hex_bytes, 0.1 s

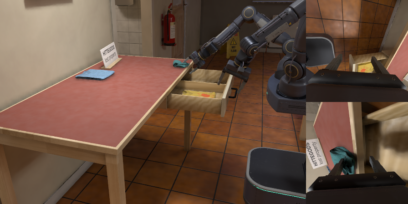R 232 571 1994, -69 67 25, 63 74 -23, 78. L 358 473 1310, -26 92 28, -88 -34 32, 90. Base. Camera 1364, -1 38 92, 100 2 0

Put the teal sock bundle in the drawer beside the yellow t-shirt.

7F280B7ED82281180B5CD8008008008008008002D9800800800
